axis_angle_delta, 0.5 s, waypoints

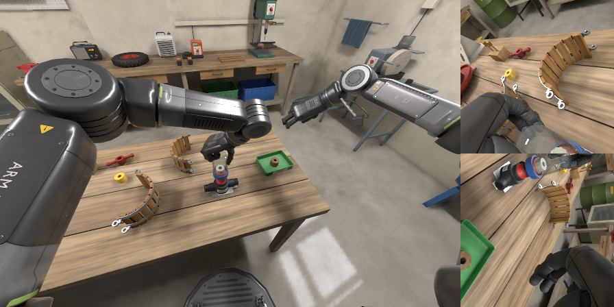R 592 -307 238, 54 -8 -84, -9 98 -15, 50, tips 15 14 124, 24 79 125, 6 79 125, -10 40 66, -22 39 60. L 464 -1 190, 0 0 -100, -40 -92 0, 47, tips 15 -16 124, 24 -78 125, 6 -77 125, -10 -42 56, -22 -42 51. Base. Head -4 42. Camera 104 -9 586, 70 -6 -71, -8 -100 0

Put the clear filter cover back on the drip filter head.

right position: 0.0 0.0 0.0; gripper: 5.0; thumb: 0.0 0.0 0.0; index: 0.0 0.0 0.0; middle: 0.0 0.0 0.0; ring: 0.0 0.0 0.0; little: 0.0 0.1 0.0
left position: -0.1 -0.1 -4.6; rotation: 0.51 -0.26 0.82 0.1; gripper: 3.2; thumb: 0.2 -2.9 -0.7; index: -0.1 1.6 -0.3; middle: 0.0 1.4 -0.4; ring: 0.0 0.0 0.0; little: 0.0 0.0 0.0
base: 0.0 0.0 0.0
